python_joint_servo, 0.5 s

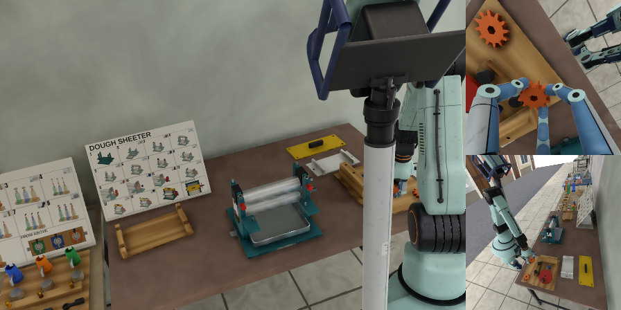R joints 27 15 131 8 26 -145, 301 -170 80, 1 -2 -100, -34 94 -2, 37, tips 0 -34 146, 8 5 146, -31 17 146. Torso joints 251. Base. Camera -491 597 978, 80 -21 -57, -31 -95 -10
arm.servo_j([0.479, 0.262, 2.280, 0.147, 0.446, -2.528])
arm.gripper.move(0.037)
arm.move_thumb(0.000, -0.034, 0.146)
arm.move_index(0.008, 0.005, 0.146)
arm.move_middle(-0.031, 0.017, 0.146)
torso.move(0.251)
base.move(0.000, 0.000, 0.000)

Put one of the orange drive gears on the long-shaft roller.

arm.servo_j([0.481, 0.292, 2.063, 0.270, 0.889, -2.381])
arm.gripper.move(0.022)
arm.move_thumb(0.000, -0.017, 0.141)
arm.move_index(-0.011, -0.006, 0.133)
arm.move_middle(-0.010, 0.006, 0.139)
